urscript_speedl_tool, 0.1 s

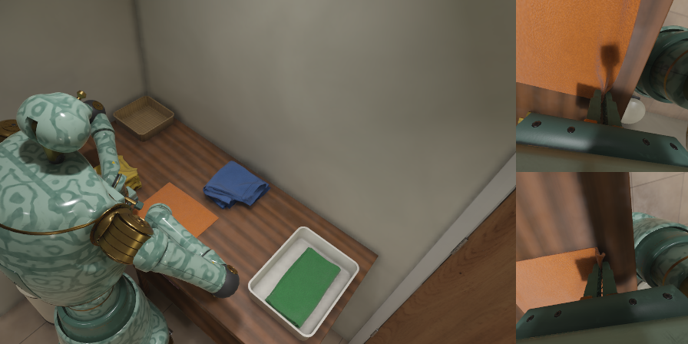R -199 1227 687, 4 100 4, -61 6 -79, 4. L -367 1228 813, 4 100 4, -61 6 -79, 6. Base. Camera 1249, 8 75 66, 99 -10 0

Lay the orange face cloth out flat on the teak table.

speedl(in_tool([0.000, 0.000, 0.010, 0.00, 0.00, 0.00]), a=5) # right
rq_move(210) # right
speedl(in_tool([0.000, 0.000, 0.010, 0.00, 0.00, 0.00]), a=5) # left
rq_move(222) # left
set_base([0.000, 0.000, 0.00])
